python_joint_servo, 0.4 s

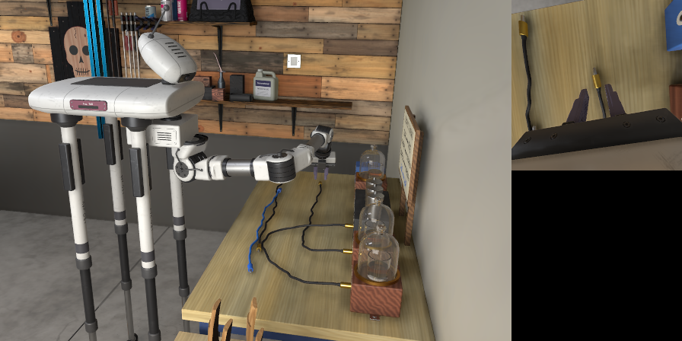R joints 18 96 -84 95 -76 75 -20, 696 345 50, -4 37 -93, 99 11 0, 31. Torso joints 544. Base. Camera 822 -1597 728, -20 93 -32, 98 21 1
arm.servo_j([0.319, 1.682, -1.464, 1.652, -1.324, 1.307, -0.349])
arm.gripper.move(0.031)
torso.move(0.544)
base.move(0.000, 0.000, 0.000)

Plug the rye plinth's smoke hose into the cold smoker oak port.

arm.servo_j([0.291, 1.642, -1.515, 1.646, -1.373, 1.257, -0.340])
